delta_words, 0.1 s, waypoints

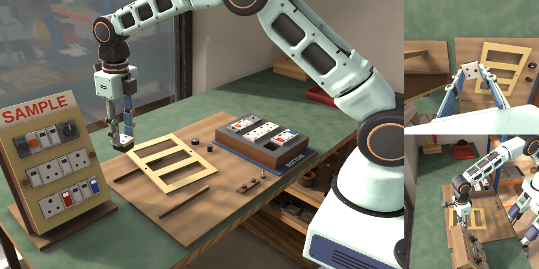R -208 471 843, -1 100 1, 50 0 87, 43. Base. Camera 611, 1 49 87, 100 -2 0

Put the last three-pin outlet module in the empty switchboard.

R right 108 up 5 away 25 ccw 19 tipright 1 close 7 B500500500
